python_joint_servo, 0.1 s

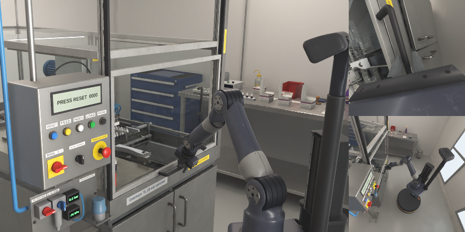R joints 71 47 81 -20 17 -94, 238 -592 908, 9 -57 -82, -62 62 -49, 29. Torso joints 503. Camera 604 1167 1656, -17 -95 -26, -98 17 3
arm.servo_j([1.242, 0.828, 1.420, -0.341, 0.305, -1.641])
arm.gripper.move(0.029)
torso.move(0.503)

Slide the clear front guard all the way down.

arm.servo_j([1.218, 0.740, 1.469, -0.311, 0.358, -1.622])
